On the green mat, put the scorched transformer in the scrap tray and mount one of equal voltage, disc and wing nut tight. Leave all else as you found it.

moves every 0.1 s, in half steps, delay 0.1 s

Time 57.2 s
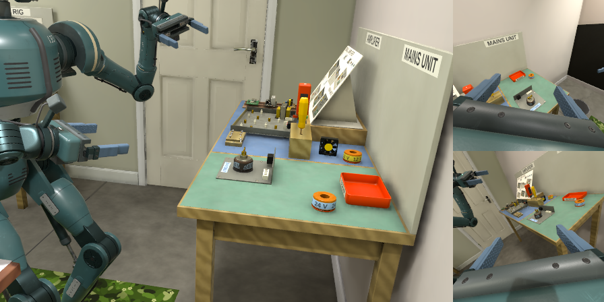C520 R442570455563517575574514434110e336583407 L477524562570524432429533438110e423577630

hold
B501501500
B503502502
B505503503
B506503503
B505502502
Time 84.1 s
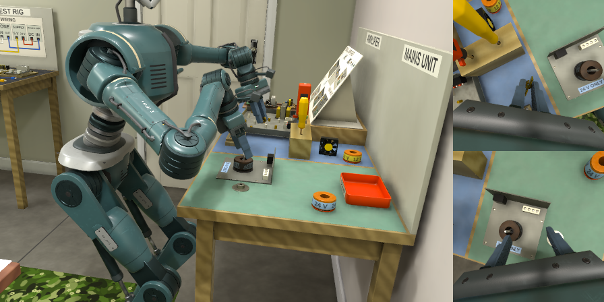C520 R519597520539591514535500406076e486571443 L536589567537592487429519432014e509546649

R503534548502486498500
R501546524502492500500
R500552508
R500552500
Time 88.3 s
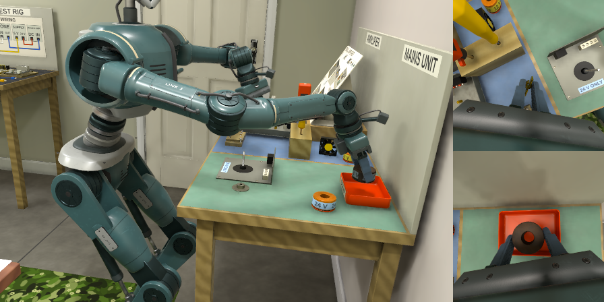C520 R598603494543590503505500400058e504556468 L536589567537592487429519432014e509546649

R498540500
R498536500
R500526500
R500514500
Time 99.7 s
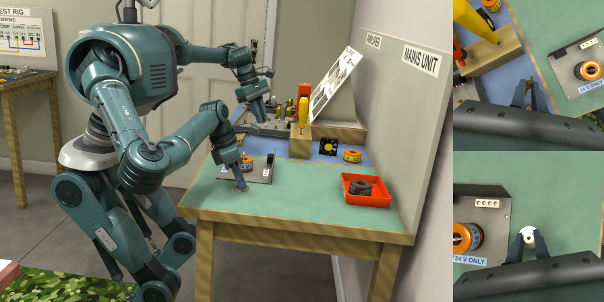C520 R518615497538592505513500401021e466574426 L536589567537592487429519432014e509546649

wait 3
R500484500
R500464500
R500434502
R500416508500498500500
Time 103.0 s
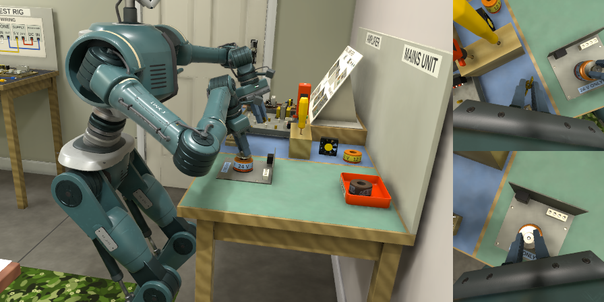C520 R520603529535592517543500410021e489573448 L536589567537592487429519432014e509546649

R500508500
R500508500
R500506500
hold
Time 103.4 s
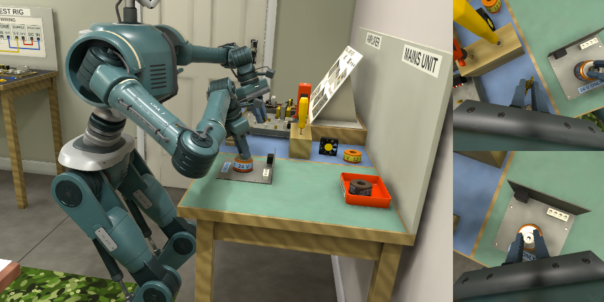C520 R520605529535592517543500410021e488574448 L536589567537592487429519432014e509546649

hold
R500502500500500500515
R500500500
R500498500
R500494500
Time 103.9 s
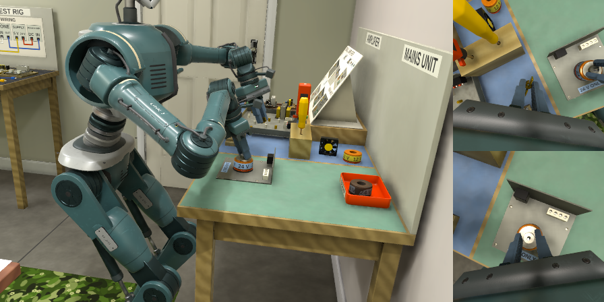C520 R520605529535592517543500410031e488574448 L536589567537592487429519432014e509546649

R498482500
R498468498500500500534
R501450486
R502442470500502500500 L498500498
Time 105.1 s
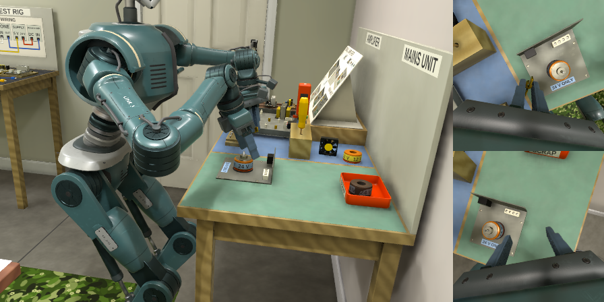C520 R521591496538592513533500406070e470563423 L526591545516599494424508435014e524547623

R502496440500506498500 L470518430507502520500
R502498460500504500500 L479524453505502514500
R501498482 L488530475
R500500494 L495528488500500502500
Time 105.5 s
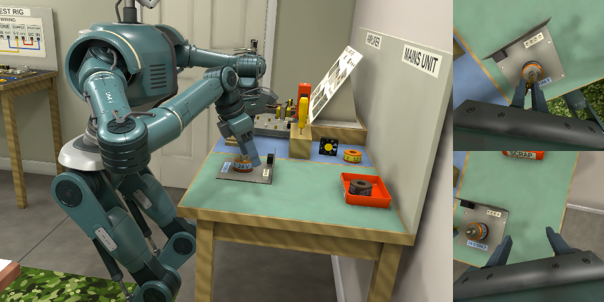C520 R522590482539591512528500404070e459559416 L520595530501600500422501437014e527549604

R500500500 L500516498
L500506500
hold
hold
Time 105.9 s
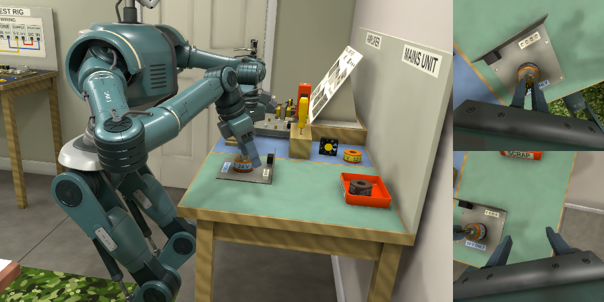C520 R522590482539591511528500404070e458559416 L519599528500600500422500437014e527551603

hold
L500504502
L500506502
L500508500
L500508500
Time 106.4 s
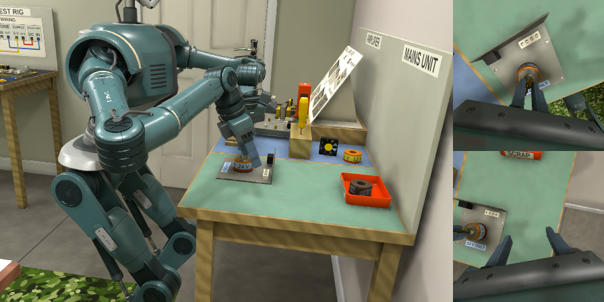C520 R522590482539591511528500404070e458559416 L519600528500600500422500437014e527552603

L500508500
L500508500
L500508500
L500508500
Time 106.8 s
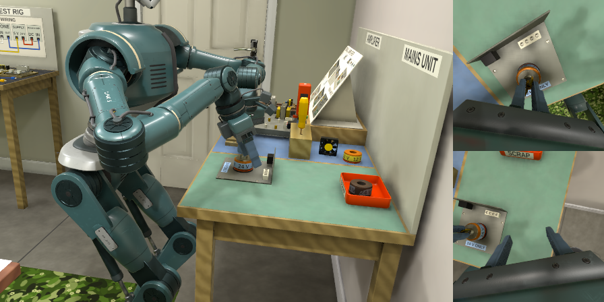C520 R522590482539591511528500404070e458559416 L519602528501600500422500437014e527553603

hold
hold
hold
L500504500500524500500
L500504500500550500500
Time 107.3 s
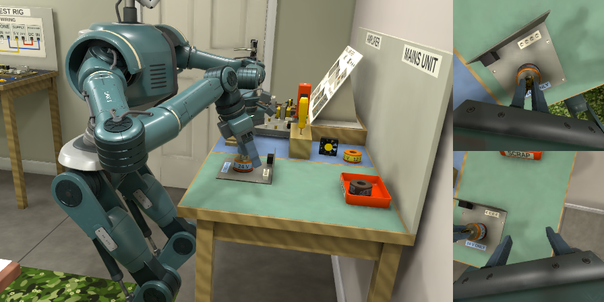C520 R522590482539591511528500404070e458559416 L519602528501600500421500438014e527553603

L500504500500578500500
L500504500502598500500
L500504500502608500500
L500504500502610500500
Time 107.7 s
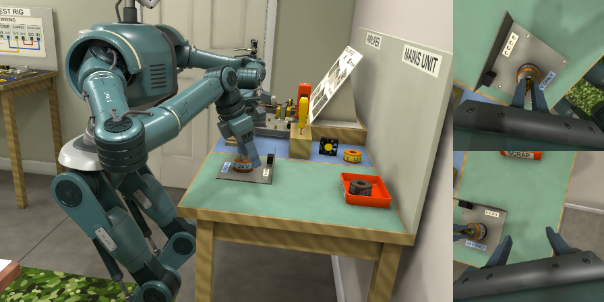C520 R522590482539591511528500404070e458559416 L519602528500600500400500494014e527551603

L500502500500610500500
L500502500502610500500
L500502500502610500500
L500502500502606500500
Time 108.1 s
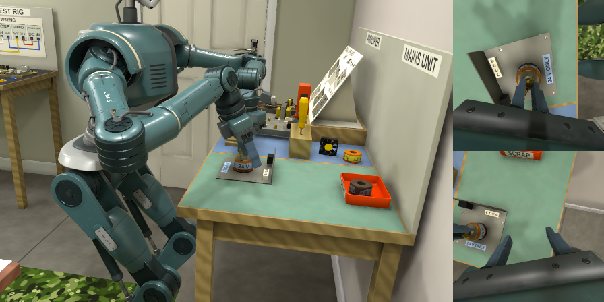C520 R522590482539591511528500404070e458559416 L519602528500600500426500568014e527549603

L500498500500580500500
L500496500500550500500
L500494500502526500500
hold
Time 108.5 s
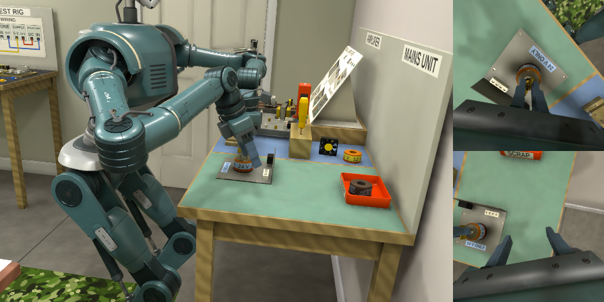C520 R522590482539591511528500404070e458559416 L519602528500600500469500595014e527547603

hold
L500500500500500500500
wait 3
L500500500500500500525
hold
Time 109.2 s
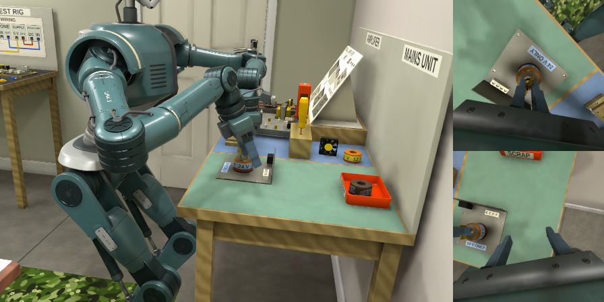C520 R522590482539591511528500404070e458559416 L519602528500600500471500596014e527547603

hold
hold
hold
hold
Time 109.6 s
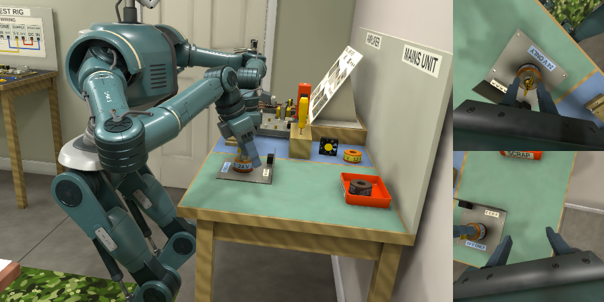C520 R522590482539591511528500404070e458559416 L519602528500600500471500596039e527547603

hold
L496494506
L493486512500498500500
L483486511500490500500
L468494504500480500500
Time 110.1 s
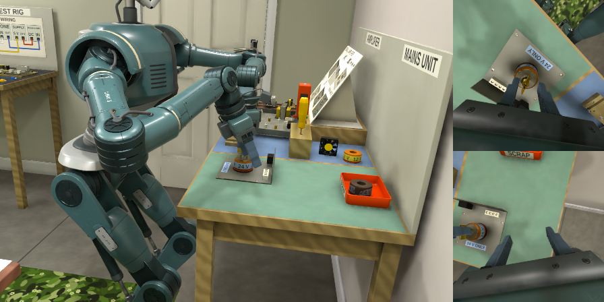C520 R522590482539591511528500404070e458559416 L518600530500600500470500595039e527547604

L464500506500474500500
L471502514500474500500
L485500523500474500500
L496500530500474502500
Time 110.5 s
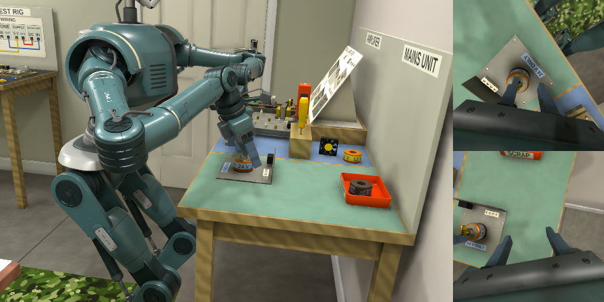C520 R522590482539591512528500404070e458559416 L512600532501600499453501588039e527547605

L510500529500472502500
L523502523500472500500
L531500510502472500500
L532500498500474500500
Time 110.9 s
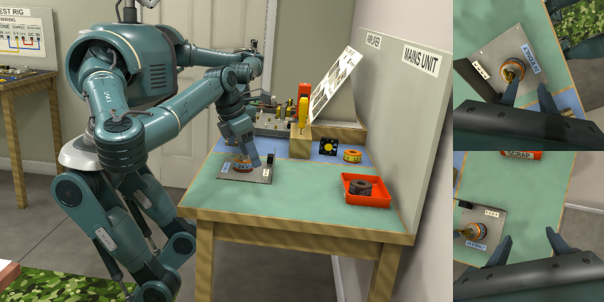C520 R522590482539591511528500404070e458559416 L514600537500600500436500577039e526547611

L523500483500474500500
L514500473500474500500
L504500464500474500500
L489500459500474498500
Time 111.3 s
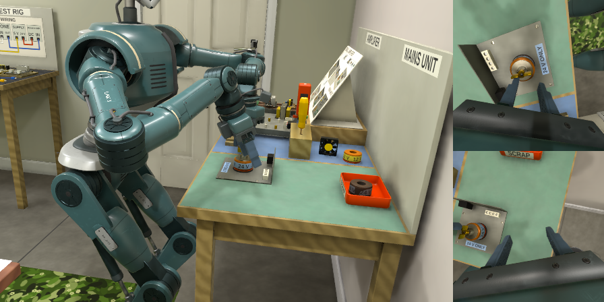C520 R522590482539591511528500404070e458559416 L519600533499600500422499563038e527548609

L478500463500474498500
L468500470498474500500
L465500484498472500500
L468500498500474500500
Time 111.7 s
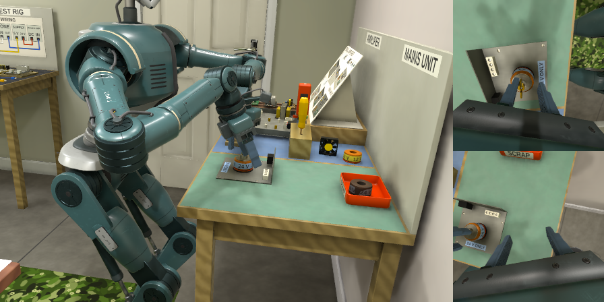C520 R522590482539591511528500404070e458559416 L514600526500600500411500546039e527548601

L475502514500474500500
L481502525500474500500
L496500532500474500500
L508500532500474502500
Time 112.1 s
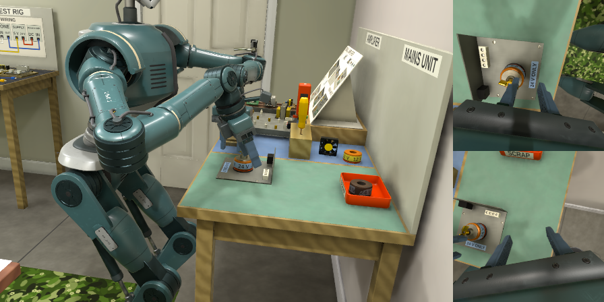C520 R522590482539591512528500404070e458559416 L509600529500600500404501528039e527549602

L520500525500472502500
L527500514500472500500
L530500498500474498500
L529500484500474498500
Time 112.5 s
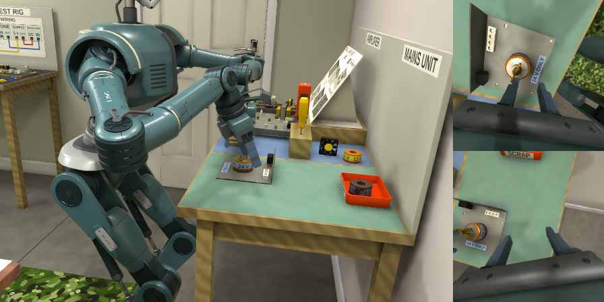C520 R522590482539591511528500404070e458559416 L513600534500600500400500508038e527550608

L522500469500474500500
L513500457500474500500
L501500456500474500500
L491500458500474500500
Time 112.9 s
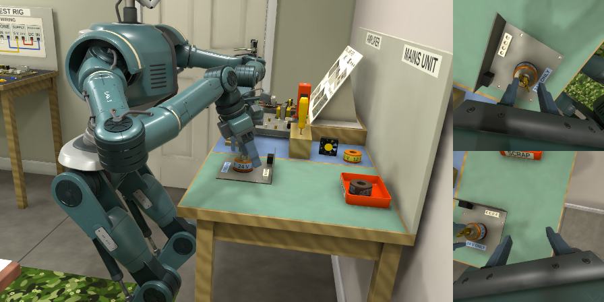C520 R522590482539591511528500404070e458559416 L517600527500600500401500488039e527550602

L480500471498474500500
L473500484498472498500
L470500498500474500500
L471502514500474500500
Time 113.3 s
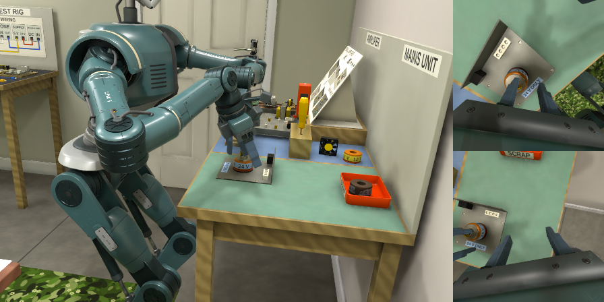C520 R522590482539591511528500404070e458559416 L513600522500600500405500468039e527551596

L479502525500474500500
L488500533500474502500
L504500530500474502500
L518500525500472500500
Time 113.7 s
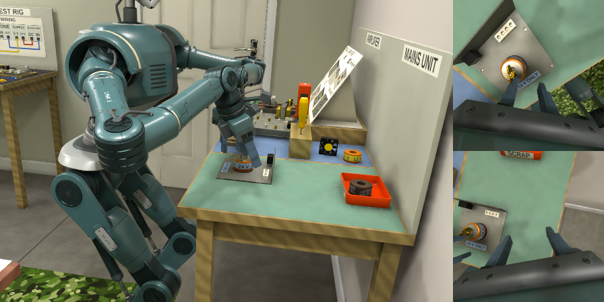C520 R522590482539591512528500404070e458559416 L509600527500600500413500451039e527552599

L527500512500472500500
L534500500500472500500
L537500486500474500500
L534500474500474500500
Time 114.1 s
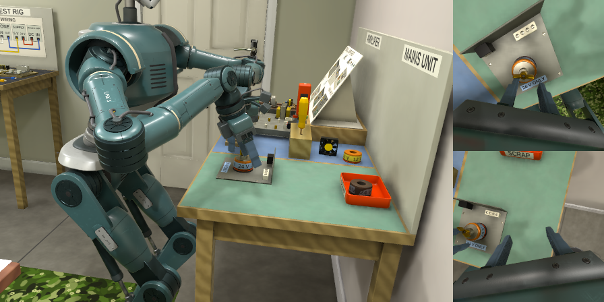C520 R522590482539591511528500404070e458559416 L515601528500600500425499434038e527552603

L528500464500474498500
L516500461500474498500
L498500466500474498500
L484500473500474500500
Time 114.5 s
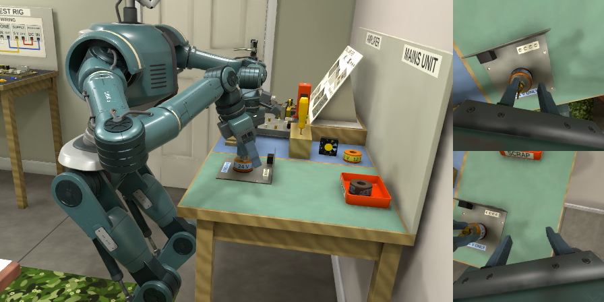C520 R522590482539591511528500404070e458559416 L520601522500600500439500421039e527552597

L473500484498474500500
L468500496498474500500
L471500512500474500500
L475500522500474500500
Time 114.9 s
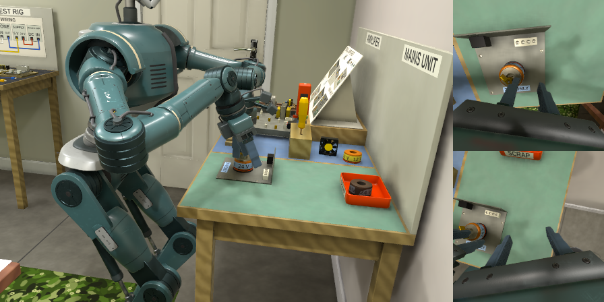C520 R522590482539591511528500404070e458559416 L515601519500600500456500410039e527553593

L488500529500472500500
L502500530500472500500
L520500525500474502500
L531500518500474502500
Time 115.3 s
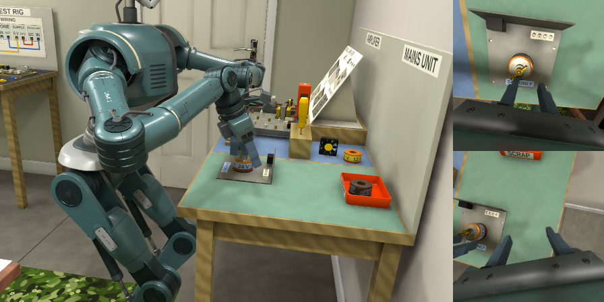C520 R522590482539591512528500404070e458559416 L513601525501600500475500403038e526554598

L541500508502472500500
L542500497502474498500
L532500494500482498500
L514500495
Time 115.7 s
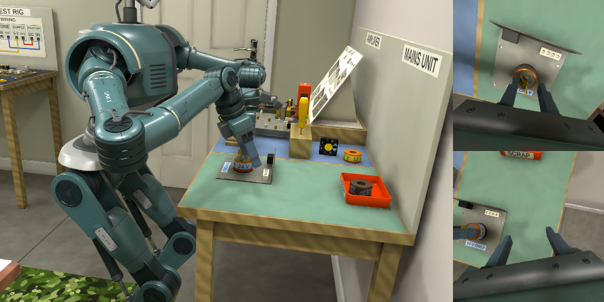C520 R522590482539591511528500404070e458559416 L521601526500600500494500400039e526554600

hold
hold
hold
hold
L491508509500500500490
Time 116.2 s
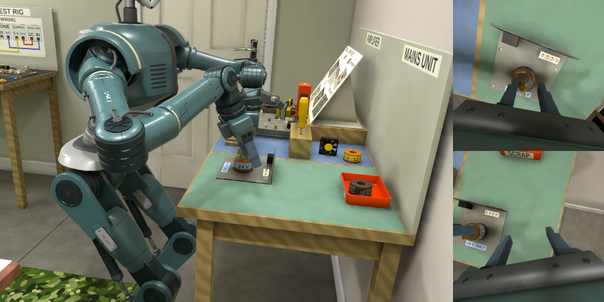C520 R522590482539591511528500404070e458559416 L522601525500600500495500400039e526554600

L483514517500498500500
L485514515
L492506508500498500478
L496504504
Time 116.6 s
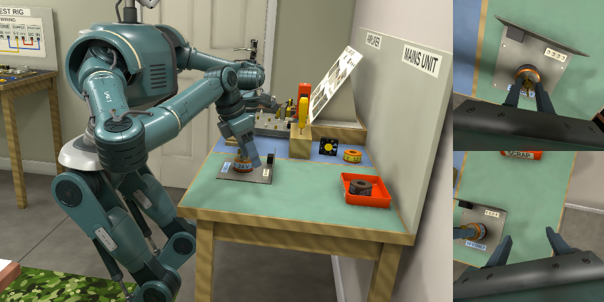C520 R522590482539591511528500404070e458559416 L519603528501600500496500400024e526556602

hold
L500504500
hold
hold
L500502500500526502500
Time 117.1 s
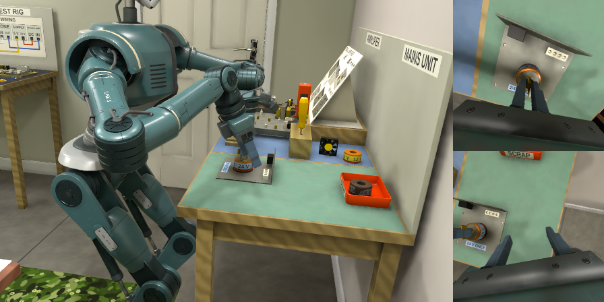C520 R522590482539591511528500404070e458559416 L519603528501600500496500400013e526556603

L500502500500556502500
L500502500500582500500
L500502500502596500500
L500502500502598500500
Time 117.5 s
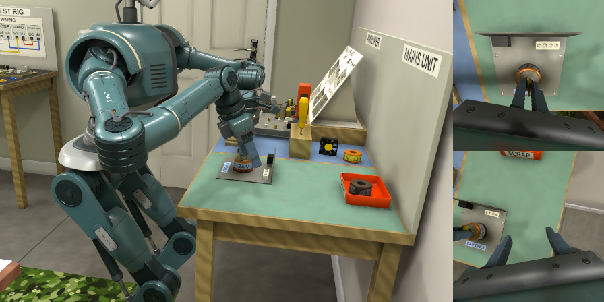C520 R522590482539591511528500404070e458559416 L519603528500600500454500411013e526555603

L500502500502590500500
L500502500502576500500
L500502500502562500500
L500502500502548500500
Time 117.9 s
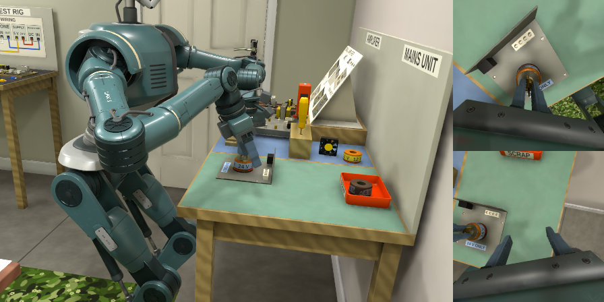C520 R522590482539591511528500404070e458559416 L519603528500600499411500455013e527552603

L500502500502538500500
L500502500500536500500
L500502500500534500500
L500502500500534500500
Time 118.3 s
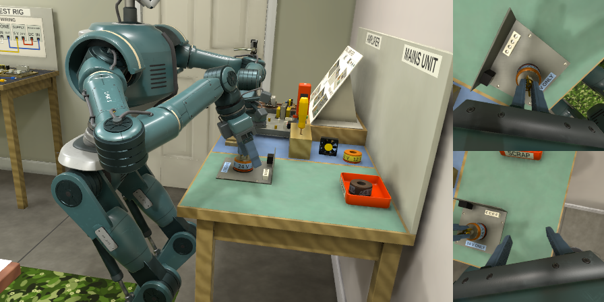C520 R522590482539591511528500404070e458559416 L519603528500600500402500482013e527551603

L500502500500534500500
L500502500500534500500
L500502500500534498500
L500502500500528498500
